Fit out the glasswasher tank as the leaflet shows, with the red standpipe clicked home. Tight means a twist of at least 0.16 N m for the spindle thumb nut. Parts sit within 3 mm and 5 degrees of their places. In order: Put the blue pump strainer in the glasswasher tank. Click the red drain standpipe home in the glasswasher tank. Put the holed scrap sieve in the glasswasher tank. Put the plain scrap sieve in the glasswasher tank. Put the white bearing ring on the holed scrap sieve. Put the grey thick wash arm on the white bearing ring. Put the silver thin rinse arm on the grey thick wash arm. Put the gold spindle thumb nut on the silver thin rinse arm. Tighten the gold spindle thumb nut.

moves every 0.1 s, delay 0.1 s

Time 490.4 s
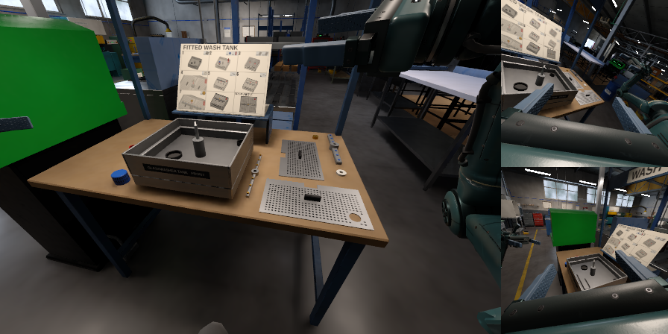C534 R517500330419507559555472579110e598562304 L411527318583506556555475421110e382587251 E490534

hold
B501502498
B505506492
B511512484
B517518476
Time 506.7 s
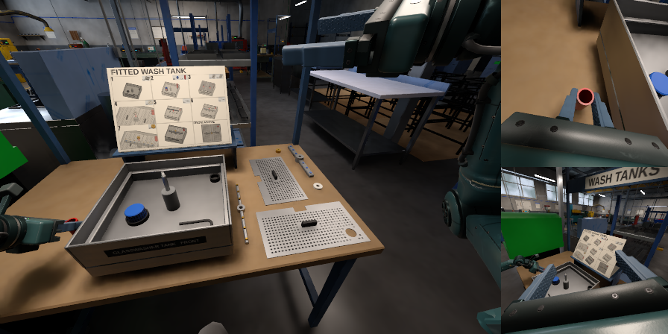C534 R517501330419507559555472579110e598563304 L380606335507571570599500489027e373582223 E490534

L500476501
L502463504
L504455507500501500500
L507451510500503500500
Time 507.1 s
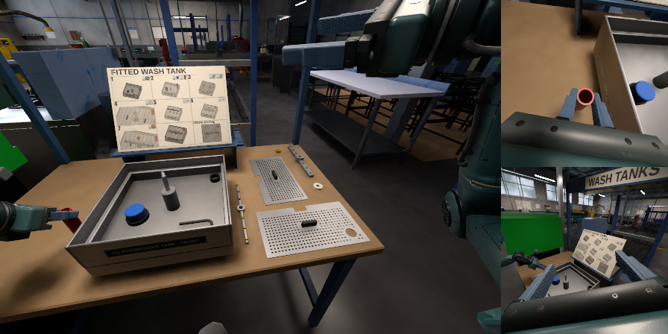C534 R517501330419507559555472579110e598563304 L381594336507571570599500489027e371578225 E490534

L512452513500505500500
L518455516500508499500
L524458519500510499500
L530464522501512500500
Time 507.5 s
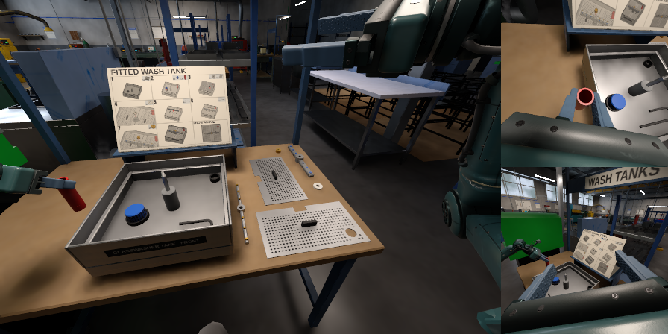C534 R517501330419507559555472579110e598563304 L386576341513571569598500482027e370573238 E490534

L535470523501514500500e514496546
L540480524500515500500
L545489526500515500500
L547497526501515500500
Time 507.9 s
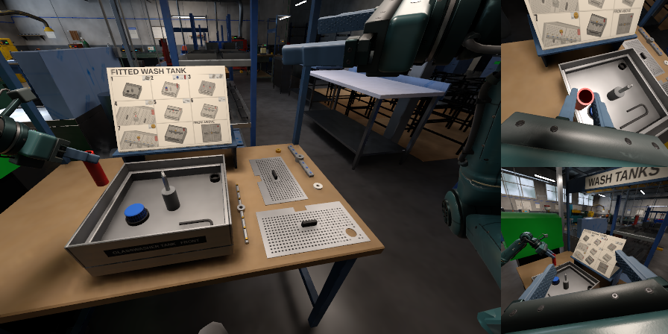C534 R517500330419507559555472579110e598562304 L404562352529571564591500459027e376570257 E490534

L547502525501515499500
L546507524500514499500
L545510523500512500500
L544514523501511500500
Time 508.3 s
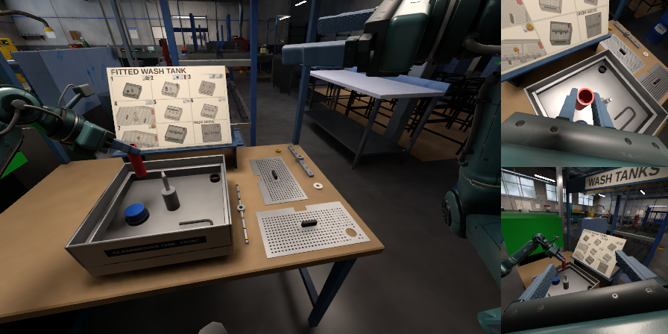C534 R517500330419507559555472579110e598562304 L422563362541571557581499442027e385570272 E490534

L544517522501511500500
L544518522500511500500e529504523
L542518521500510500500e530503522
L535520518500508500500
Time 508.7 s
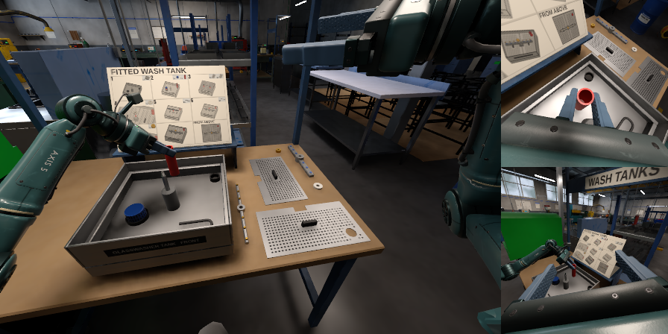C534 R517500330419507559555472579110e598562304 L444571373552571548569500427027e397570282 E490534

L527521515501505500500
L517519510501503500500
L509516505
L503509502
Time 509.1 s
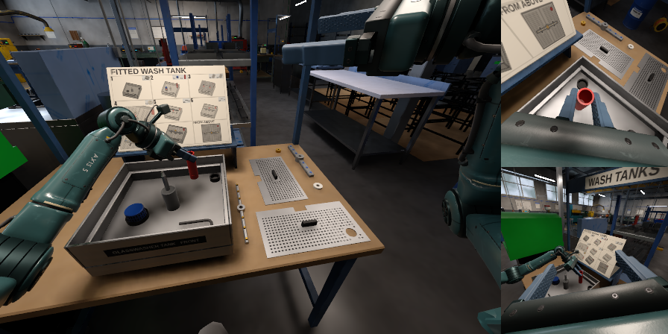C534 R517500330419507559555472579110e598562304 L454579378555571545563500423027e406572288 E490534

hold
hold
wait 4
L506501505499500500500
L513502511
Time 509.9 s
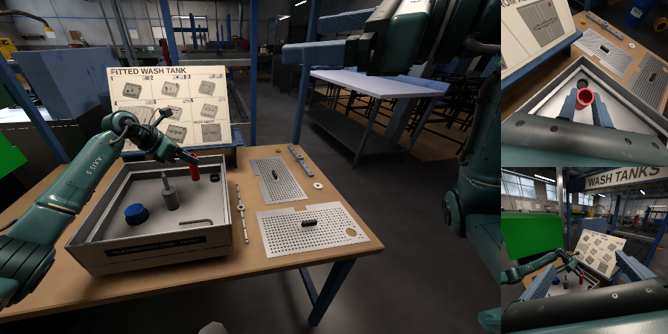C534 R517500330419507559555472579110e598562304 L455581379555571545563500423027e407573288 E490534

L518503515
L519504516
L519503517
L518503516
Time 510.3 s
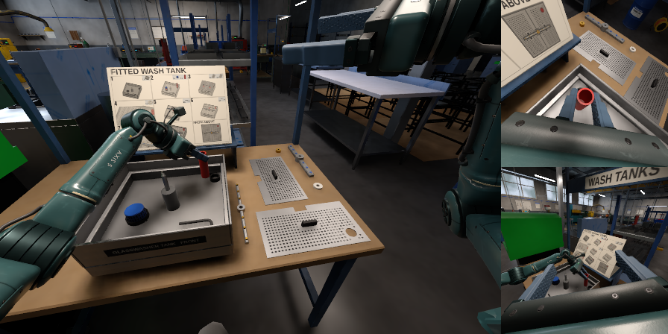C534 R517500330419507559555472579110e598562304 L463583385555571544563500422027e413570292 E490534

L514504512500500500500
L509505507
L504505504
L502506502
